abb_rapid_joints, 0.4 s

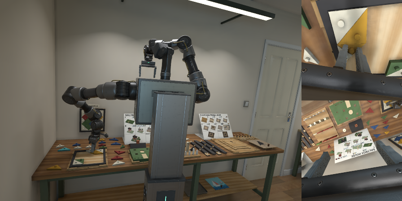R joints 162 -11 -120 82 -44 76 -162, 381 65 1452, 0 0 -100, 0 100 0, 110. L joints 73 67 -124 115 -49 -32 -150, 310 467 840, 3 13 -99, -98 19 0, 20. Torso joints 862. Base. Camera -903 260 1434, 97 -18 -14, -17 -98 8
T_ROB_R: MoveAbsJ [162.4,-11.0,-119.8,82.4,-43.7,75.5,-162.4], vmax, fine, tool0;
T_ROB_R: g_MoveTo 110.0;
T_ROB_L: MoveAbsJ [72.5,66.8,-124.0,114.5,-48.7,-31.8,-149.6], vmax, fine, tool0;
T_ROB_L: g_MoveTo 19.7;
Set_torso [862.0];
Set_base [0.0,0.0,0.0];

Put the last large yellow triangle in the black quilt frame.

T_ROB_R: MoveAbsJ [162.4,-10.8,-119.6,82.6,-43.7,75.3,-162.3], vmax, fine, tool0;
T_ROB_L: MoveAbsJ [76.0,67.9,-125.5,116.8,-50.8,-31.3,-147.5], vmax, fine, tool0;
T_ROB_L: g_MoveTo 24.7;
